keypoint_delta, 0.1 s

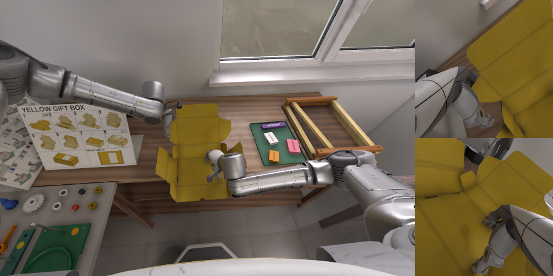R 26 687 370, -1 100 2, -42 -2 91, 92, tips 10 -5 133, 25 103 136, 6 103 134, -11 105 131. L -171 576 501, 3 94 -35, 7 -35 -93, 63, tips 12 -12 134, 25 -91 136, 6 -90 135, -11 -91 131. Base. Camera 704, 0 78 63, 100 0 0

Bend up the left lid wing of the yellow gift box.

R503514499497500503503501496t500503501i500501500m500500501r500500500 L503485465499500502500499493t500500500i500503500r500500500 B500500500
